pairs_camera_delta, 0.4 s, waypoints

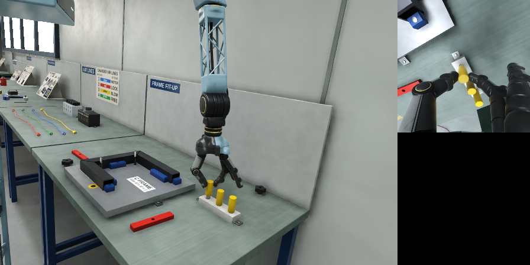R 42 176 933, -4 97 25, 97 -2 24, 17, tips 0 -22 175, 30 103 173, 0 18 176, -30 100 175. Camera 481, 10 -97 -24

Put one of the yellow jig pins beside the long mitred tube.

position x=-24 y=-66 z=+18 rotation rx=-1.5 ry=+13.1 rz=+3.4 grip=-15 thumb thumb_x=+0 thumb_y=+22 thumb_z=-9 index index_x=+0 index_y=+0 index_z=+0 middle middle_x=+0 middle_y=-31 middle_z=-15 ring ring_x=+0 ring_y=+0 ring_z=+0
